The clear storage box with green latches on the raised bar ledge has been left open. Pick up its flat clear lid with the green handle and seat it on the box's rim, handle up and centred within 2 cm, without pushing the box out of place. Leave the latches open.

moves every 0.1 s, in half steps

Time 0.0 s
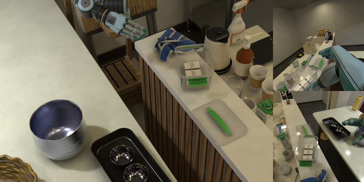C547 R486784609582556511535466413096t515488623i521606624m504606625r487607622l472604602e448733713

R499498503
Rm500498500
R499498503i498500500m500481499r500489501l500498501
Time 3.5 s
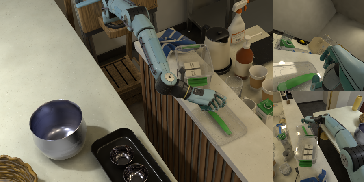C547 R561838536548587486583450475029t516517607i516577608m506543575r490540566l479539560e482794638

R524562494504496521500
R517542496503498515500
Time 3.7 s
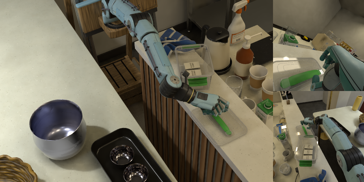C547 R563844536543590488586456475029t516517607i516577608m506543575r490540566l479539560e485800636

hold
R501504502
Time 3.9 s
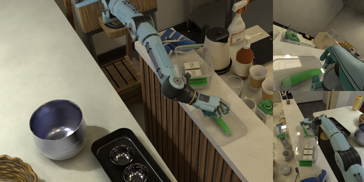C547 R563845536541591488587457476029t516517607i516577608m506543575r490540566l479539560e487804635

hold
hold
hold
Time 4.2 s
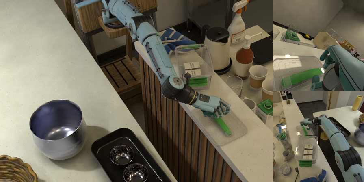C547 R563845536541590488587457475029t516517607i516577608m506543575r490540566l479539560e487804635

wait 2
R498494504
hold
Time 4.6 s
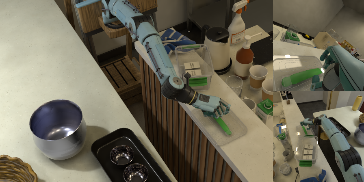C547 R563845536541590488587457475029t516517607i516577608m506543575r490540566l479539560e487804635

hold
hold
Ri504495503
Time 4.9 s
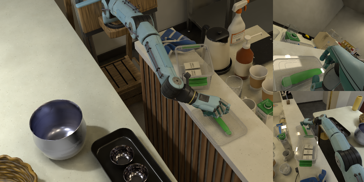C547 R563845536541590488587457475029t516517607i516577608m506543575r490540566l479539560e487803635

hold
Ri503495503
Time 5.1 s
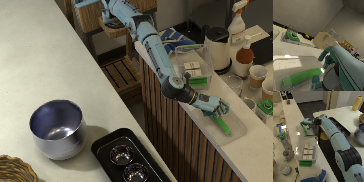C547 R563845536541590488587457475027t516517607i520573610m506543575r490540566l479539560e487803635

Ri502494503
Ri502494502
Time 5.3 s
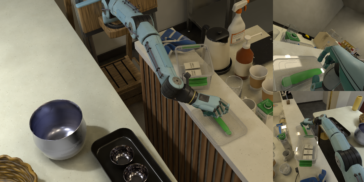C547 R563845536541590488587457475026t516517607i521570612m506543575r490540566l479539560e487803635

Ri501494502
Ri500494502
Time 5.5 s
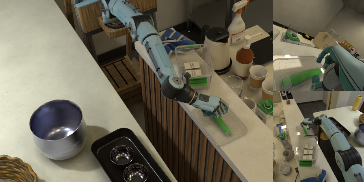C547 R563845536541590488587457475024t516517607i521567613m506543575r490540566l479539560e487803635

Ri500494502
Ri500494501
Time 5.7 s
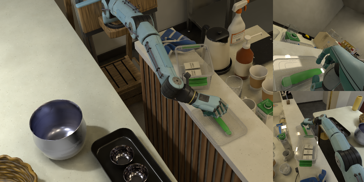C547 R563845536541590488587457475022t516517607i521563615m506543575r490540566l479539560e487803635

Ri500494501
Ri499494501
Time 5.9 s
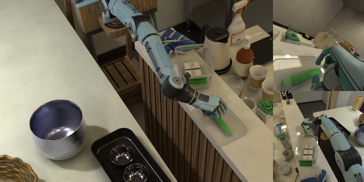C547 R563845536541590488587457475020t516517607i521559615m506543575r490540566l479539560e487803635

hold
Ri500499502
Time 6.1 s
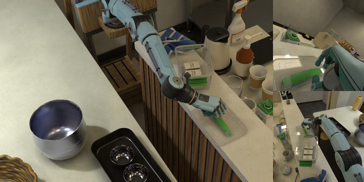C547 R563845536541590488587457475019t516517607i521557616m506543575r490540566l479539560e487803635

Ri500501502
Ri500502503
Ri500502503
Ri500503503
Ri500503503
Ri500504503
Ri500504502
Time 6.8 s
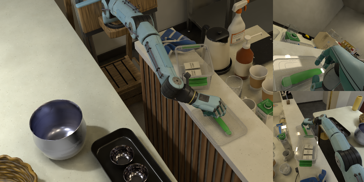C547 R563845536541590488587457475022t516517607i521563623m506543575r490540566l479539560e487803635

Ri500505502
Ri500504502
R502500506501496502500i500503502
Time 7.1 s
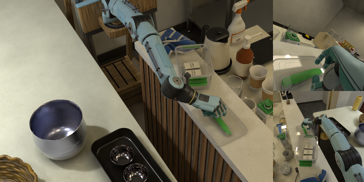C547 R563845536541590488587457475023t516517607i521566624m506543575r490540566l479539560e487803635

R506504513499488506500i500502501
R505510518497480507500
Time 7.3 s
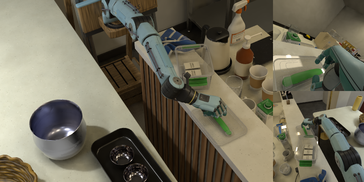C547 R563846536540591489588459478024t516517607i521568625m506543575r490540566l479539560e487805635

R501514523493476507500
R495518522493478507500
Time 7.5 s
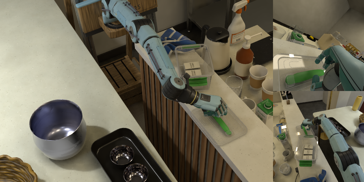C547 R564847538539592490591460485025t516517607i521568625m506543575r490540566l479539560e487808634

R496518519493482504500
R497518514495488503500
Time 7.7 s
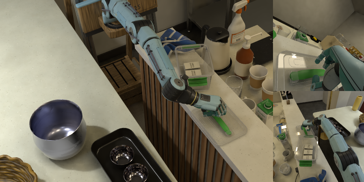C547 R563849540538592491592462491025t516517607i521568625m506543575r490540566l479539560e487809633

R497518509
R499514506
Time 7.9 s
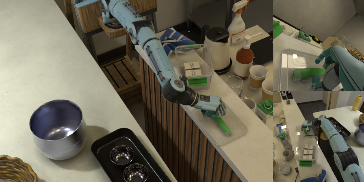C547 R563851540537592490592462494025t516517607i521568625m506543575r490540566l479539560e487809633

R501510502503504501500
R503504493504510499500
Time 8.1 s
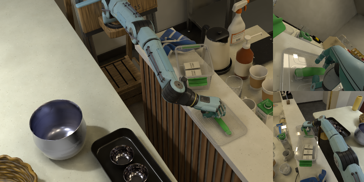C547 R563852540537592491592462493025t516517607i521568625m506543575r490540566l479539560e487809633

R507502486507520500500
R509500480510528501500
